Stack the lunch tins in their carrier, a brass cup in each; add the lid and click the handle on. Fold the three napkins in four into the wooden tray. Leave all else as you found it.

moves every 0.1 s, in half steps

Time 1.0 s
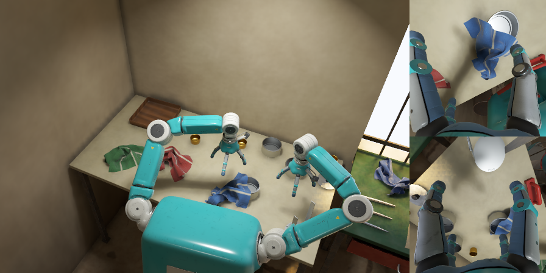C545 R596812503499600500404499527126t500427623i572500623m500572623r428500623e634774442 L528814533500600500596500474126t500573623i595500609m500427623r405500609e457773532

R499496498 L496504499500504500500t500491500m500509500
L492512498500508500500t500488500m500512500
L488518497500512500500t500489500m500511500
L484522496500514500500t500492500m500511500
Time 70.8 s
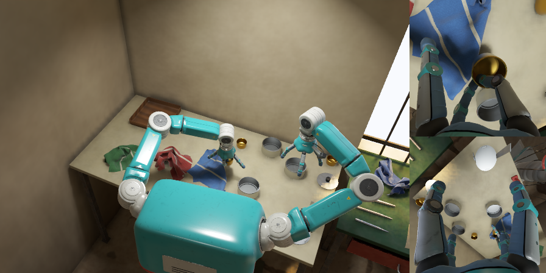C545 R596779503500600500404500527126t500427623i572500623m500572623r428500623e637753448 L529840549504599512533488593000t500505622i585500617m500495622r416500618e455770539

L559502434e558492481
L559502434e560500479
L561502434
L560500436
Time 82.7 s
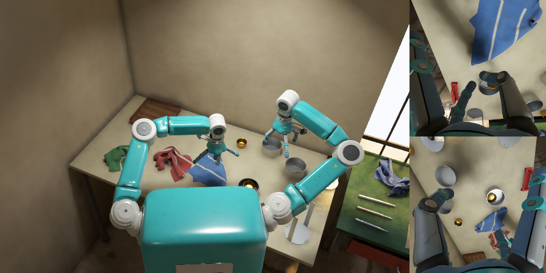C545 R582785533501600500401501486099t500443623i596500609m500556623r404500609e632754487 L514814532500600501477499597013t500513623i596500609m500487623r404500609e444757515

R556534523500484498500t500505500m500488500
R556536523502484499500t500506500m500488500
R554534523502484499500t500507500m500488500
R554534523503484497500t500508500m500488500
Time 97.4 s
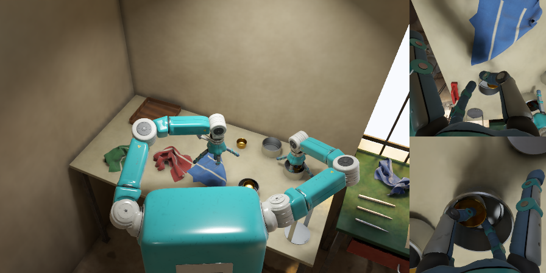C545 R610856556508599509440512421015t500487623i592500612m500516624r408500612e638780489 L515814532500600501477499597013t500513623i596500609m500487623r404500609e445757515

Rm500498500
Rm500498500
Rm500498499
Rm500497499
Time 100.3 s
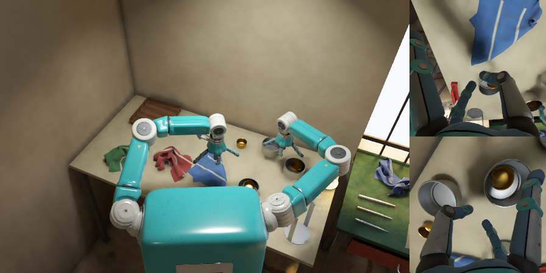C545 R592836568505599511461512409026t500480623i592500612m500520623r408500612e629777501 L515814532500600501477499597013t500513623i596500609m500487623r404500609e445757515

R421490547500468500500e444502555
R424490546500470500500
R424490546500470500500
R424494546502468500500
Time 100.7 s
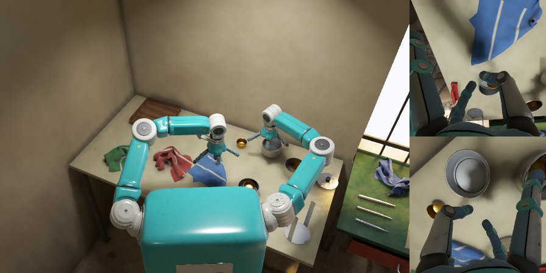C545 R575834578502599512484512402026t500480623i592500612m500520623r407500612e616778513 L515814532500600501477499597013t500513623i596500609m500487623r404500609e444757515

R422502545502468500500
R426520542500474500500
R432534537500480500500
R441540531502484500500
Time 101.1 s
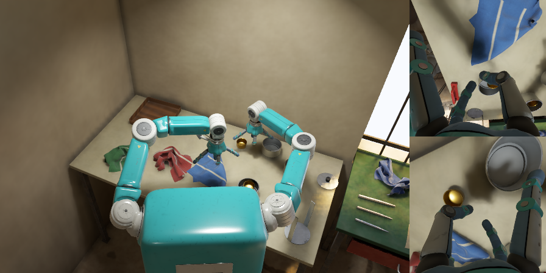C545 R559838588500599512504512401026t500480623i593500612m500520623r407500612e600782522 L515814532500600501477499597013t500513623i596500609m500487623r404500609e444757515

R453540526502488500500
R467532519502492500500
R477522511500494500500
R488508506
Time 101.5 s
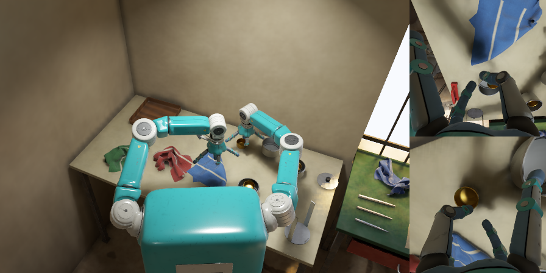C545 R551846593499599512511512401026t500480623i593500612m500520623r407500612e591787525 L515814532500600501477499597013t500513623i596500609m500487623r404500609e444757515

hold
R500496498
hold
hold
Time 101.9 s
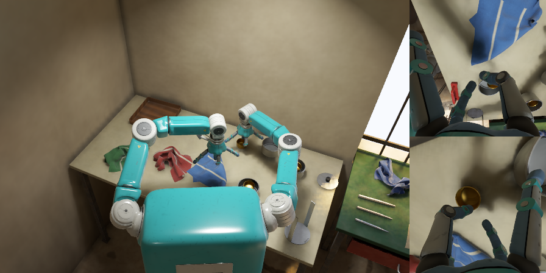C545 R550847593499599512511512401026t500480623i593500612m500520623r407500612e590787525 L515814532500600501477499597013t500513623i596500609m500487623r404500609e444757515

R500500498500494500500
R502502500500488500500
R504506501500480500500
R502508500500474500500
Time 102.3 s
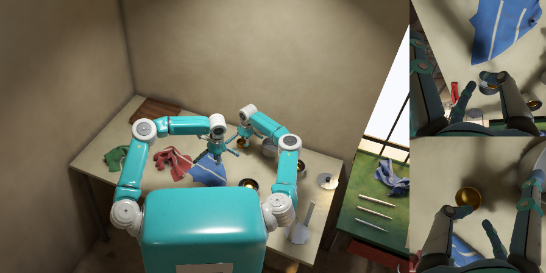C545 R551848594497599512522512403026t500480623i593500612m500520623r407500612e590788525 L515814532500600501477499597013t500513623i596500609m500487623r404500609e444757515

R504512501500474500500
R501514502500478500500
R500518502500488500500
R500520502
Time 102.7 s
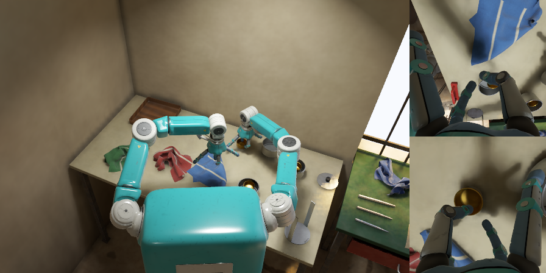C545 R551852594496599511535512407026t500480623i593500612m500520623r407500612e590790525 L515814532500600501477499597013t500513623i596500609m500487623r404500609e444757515

R500522502
R500522502
R500516500
R500508500
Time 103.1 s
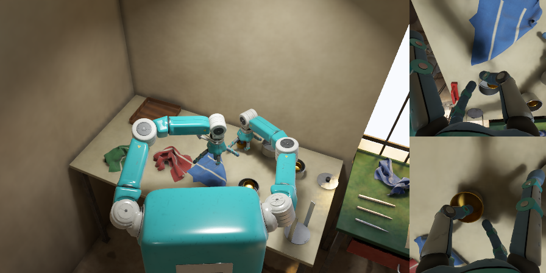C545 R551857595496599512534512407026t500480623i593500612m500520623r407500612e588793526 L515814532500600501477499597013t500513623i596500609m500487623r404500609e444757515

hold
R499498498
hold
hold
Rt500504500m500496500
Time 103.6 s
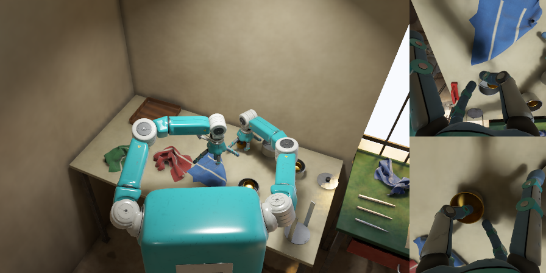C545 R551857595496599512534512407026t500480623i593500612m500520623r407500612e588793526 L515814532500600501477499597013t500513623i596500609m500487623r404500609e444757515

Rt500505500
Rt500505500m500496500
Rt500505500m500495500
Rt500505500m500495500
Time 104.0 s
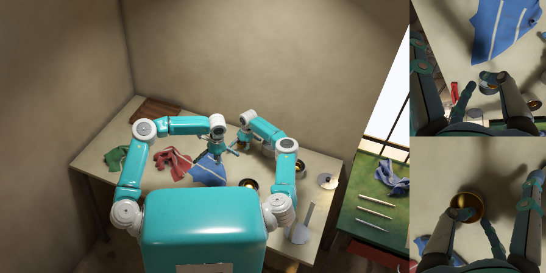C545 R551857595496599512534512407016t500486623i593500612m500516623r407500612e588793526 L515814532500600501477499597013t500513623i596500609m500487623r404500609e444757515

Rt500505500m500495500
Rt500505500m500495500
Rt500505500m500495500
Rt500505500m500495500
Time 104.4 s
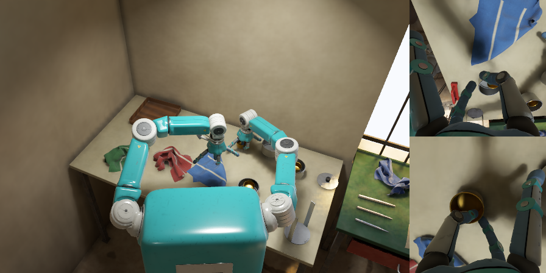C545 R551857595496599512534512407003t500493623i593500612m500509623r407500612e588793526 L515814532500600501477499597013t500513623i596500609m500487623r404500609e444757515

Rt500505500m500495500
Rm500494500
Rt500504497m500493496
Rt500510493i501500499m500484489r499500499
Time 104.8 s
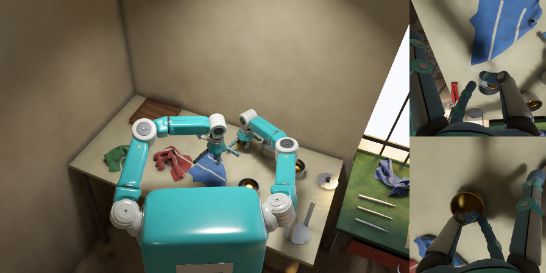C545 R551857595496599512534512407000t500494624i593500612m500507624r407500612e588793526 L515814532500600501477499597013t500513623i596500609m500487623r404500609e444757515

Rt500516488i498500501m500477482r502500501
Rt500517488i496500503r504500503
Ri496500503m500478484r504500503
Rt500516489i497500502r503500502
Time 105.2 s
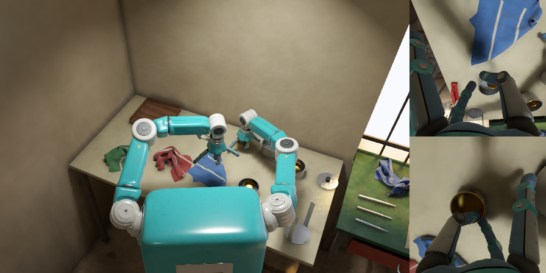C545 R551857595496599512534512407000t500496623i586500617m500506623r414500617e588793526 L515814532500600501477499597013t500513623i596500609m500487623r404500609e444757515

hold
hold
hold
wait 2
R500484498
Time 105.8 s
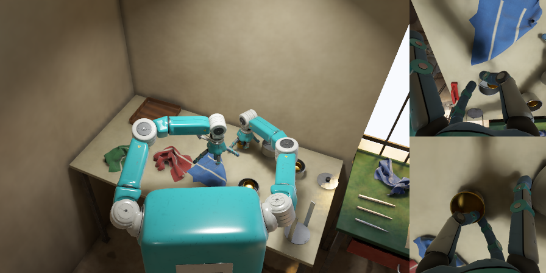C545 R551857595496599511534512407000t500496623i583500619m500506623r417500619e588793526 L515814532500600501477499597013t500513623i596500609m500487623r404500609e444757515

R501470496
R501454496
R501446496500498502500i502500499r498500499
R505438495
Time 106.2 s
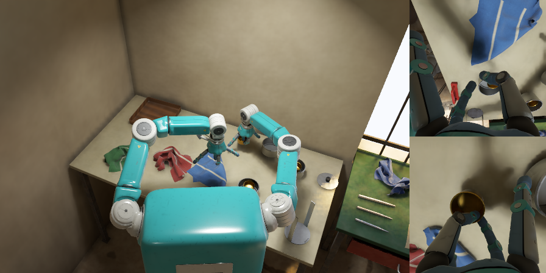C545 R551847594495599511535512407000t500496623i583500619m500506623r417500619e590789525 L515814532500600501477499597013t500513623i596500609m500487623r404500609e444757515

R512440494
R532454493
R551474491
R564490490
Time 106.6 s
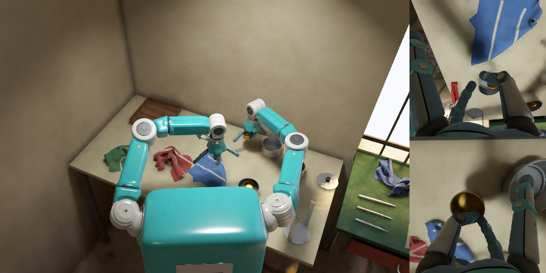C545 R559839593495599511535512407000t500496623i584500618m500506623r416500618e596784524 L515814532500600501477499597013t500513623i596500609m500487623r404500609e444757515

R566498491
R563500492
R563500492
R563500492
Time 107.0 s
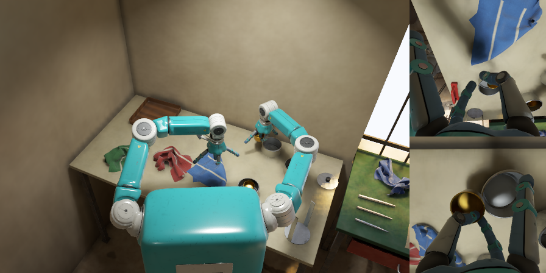C545 R573840592495599511535512407000t500496623i584500618m500506623r416500618e605784520 L515814532500600501477499597013t500513623i596500609m500487623r404500609e444757515

R563498492
R557498493
R549498493
R536498494
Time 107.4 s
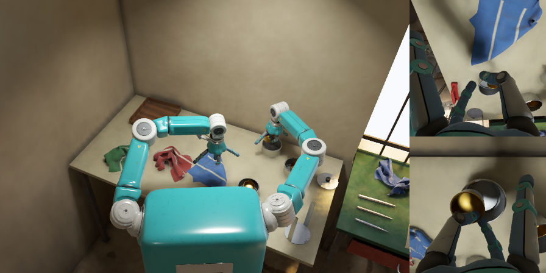C545 R585840590495599512535513407000t500496623i584500618m500506623r416500618e612784516 L515814532500600501477499597013t500513623i596500609m500487623r404500609e444757515

R526498496
R513498497
hold
hold
R500502500
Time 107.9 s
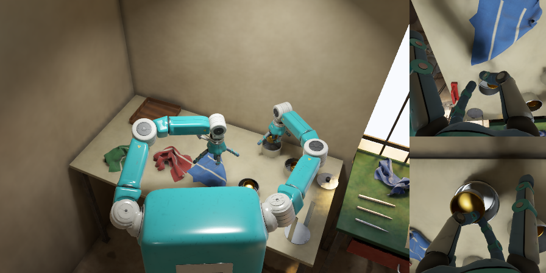C545 R587841590495599512535513407000t500496623i584500618m500506623r416500618e614784515 L515814532500600501477499597013t500513623i596500609m500487623r404500609e444757515

R498510501
R498518501500500498500
R498524501500502498500
R498526500
